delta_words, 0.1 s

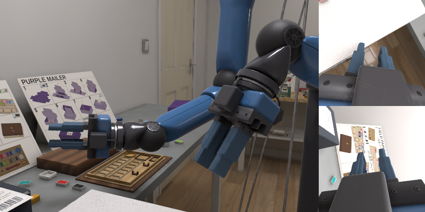R -237 188 634, -97 -8 -23, 8 -100 2, 28. L 81 171 425, -52 82 -26, -45 0 90, 30. Base. Camera 361, 0 19 98, 100 0 0

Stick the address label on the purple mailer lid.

R right 1 up 1 away 1 tipaway 0 L right 1 up 1 away 1 tipaway 0 B514532517
